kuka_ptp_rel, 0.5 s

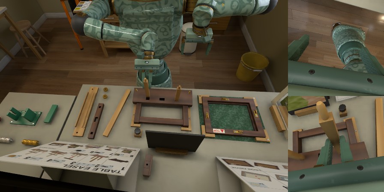R joints 111 8 -104 106 84 -99 -46, 533 29 1012, 71 2 -71, 2 -100 0, 17. L joints 121 67 -94 139 146 -115 111, 328 252 1044, 0 0 -100, 0 -100 0, 110. Torso joints 293. Base. Camera 991 116 1584, -57 -13 -81, -12 99 -8

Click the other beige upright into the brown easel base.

R: PTP_REL {A1 -1.27, A2 0.08, A3 -0.86, A4 -0.76, A5 -1.64, A6 0.64, A7 -0.20}
R: GRIP(0.0)
